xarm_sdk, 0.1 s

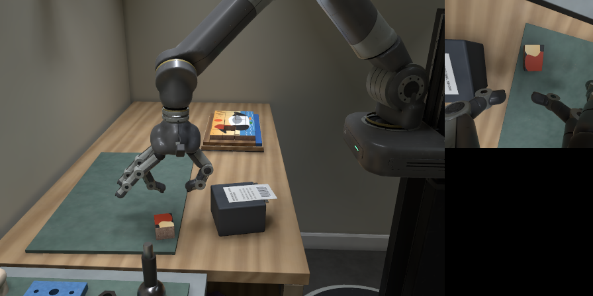R 611 204 82, 4 1 -100, 98 22 4, 45, tips 0 -35 158, 30 124 157, 0 33 160, -30 124 157. Base. Camera 457 1046 527, 5 -93 -37, -100 -5 0
arm.set_servo_cartesian([611.5, 203.7, 81.5, 177.6, 0.1, 102.6])
arm.set_gripper_position(251)
arm.move_thumb(0.0, -35.4, 157.9)
arm.move_index(30.3, 124.4, 156.5)
arm.move_middle(0.0, 32.9, 160.1)
arm.move_ring(-30.3, 124.4, 156.5)
base.move(0.0, 0.0, 0.0)

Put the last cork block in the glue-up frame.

arm.set_servo_cartesian([621.3, 248.1, 77.3, 177.1, 0.1, 105.1])
arm.move_thumb(0.0, -35.4, 157.5)
arm.move_index(30.3, 124.4, 156.4)
arm.move_middle(0.0, 33.4, 160.0)
arm.move_ring(-30.3, 124.4, 156.4)
